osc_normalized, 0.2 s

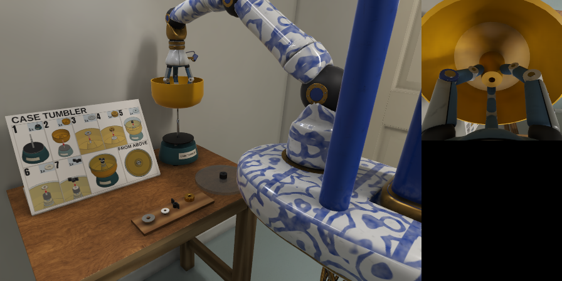R 649 -11 301, -1 -1 -100, -90 43 0, 35, tips 0 -24 145, 22 13 145, -24 13 146. Base. Camera -223 613 510, 68 -63 -36, -67 -74 3

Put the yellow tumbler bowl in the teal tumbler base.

[0.037, -0.046, 0.001, -0.002, -0.004, -0.007, 0.71, 0.000, 0.000, 0.000, 0.000, 0.000, 0.000, 0.000, 0.000, 0.000, 0.000, 0.000, 0.000]
